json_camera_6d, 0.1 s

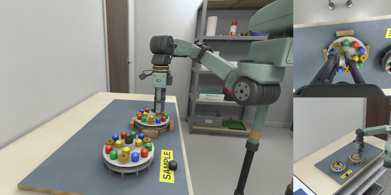R 50 42 636, -2 96 29, -22 27 -94, 14. Base. Camera 315, 2 -96 -28
{"arm": {"position": [0.050, 0.042, 0.636], "rotation": [0.975, 0.087, -0.206, -0.222, 0.275, -0.936], "gripper": 0.014}, "base": [0.000, 0.000, 0.000]}

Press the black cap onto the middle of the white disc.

{"arm": {"position": [0.050, 0.041, 0.636], "rotation": [0.975, 0.086, -0.205, -0.221, 0.275, -0.936], "gripper": 0.014}, "base": [0.000, 0.000, 0.000]}
